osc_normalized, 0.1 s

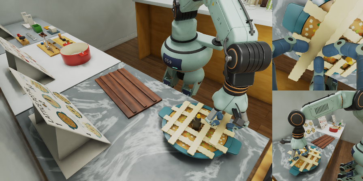R 434 481 122, -1 -1 -100, 12 -99 1, 21, tips 0 -24 133, 12 10 130, -13 10 130. Base. Camera 872 581 597, -49 -59 -64, -73 68 -7

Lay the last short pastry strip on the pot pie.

[0.005, 0.000, -0.060, 0.000, 0.000, 0.000, 0.91, 0.000, 0.000, 0.000, 0.000, 0.000, 0.000, 0.000, 0.000, 0.000, 0.000, 0.000, 0.000]
